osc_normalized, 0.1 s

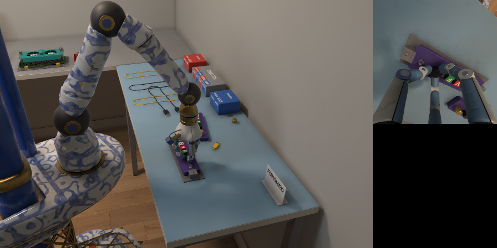R 365 -212 44, -1 -1 -100, 42 91 -1, 16, tips 0 -15 146, 15 9 146, -13 8 146. Base. Camera -258 -909 806, 55 63 -55, 76 -66 1

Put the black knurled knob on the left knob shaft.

[0.000, 0.000, 0.000, 0.000, 0.000, 0.000, 0.99, 0.000, 0.000, 0.000, 0.000, 0.000, 0.000, 0.000, 0.000, 0.000, 0.000, 0.000, 0.000]
